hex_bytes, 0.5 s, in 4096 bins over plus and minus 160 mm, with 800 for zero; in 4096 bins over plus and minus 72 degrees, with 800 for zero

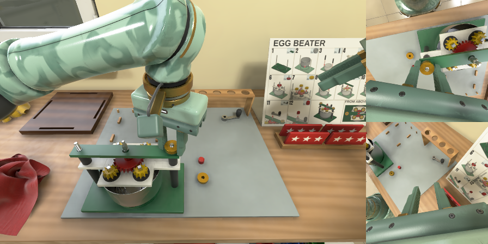R 320 186 346, -53 79 30, 50 0 87, 32. L -22 261 221, -1 100 2, -92 -1 40, 29. Base. Head 0 42. Camera 1279, 0 67 74, 100 0 0

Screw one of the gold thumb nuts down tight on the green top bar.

800800800800800800B627FE7FA7FF7FA804E44D51800800800800800
